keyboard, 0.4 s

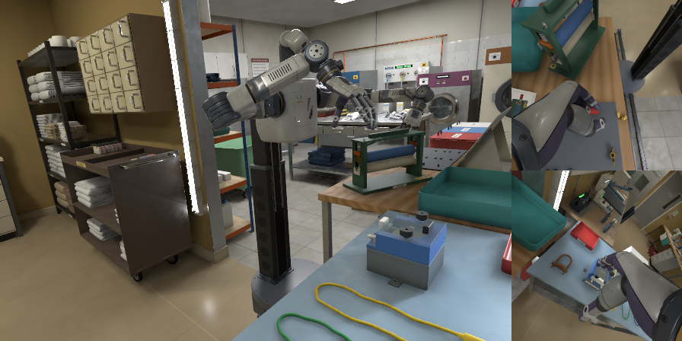R 270 120 886, 0 100 0, 74 0 -67, 96, tips 15 -12 123, 21 106 124, 4 106 125, -13 107 122, -28 104 102. L 717 283 1575, -28 82 49, 43 -35 83, 8, tips 15 -30 124, 15 -63 125, 6 -44 74, -10 -40 66, -21 -39 60. Base. Camera 444, -2 26 97, 100 8 0

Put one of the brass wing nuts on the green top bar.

L> d32 f61 w55 i7 e8 j2
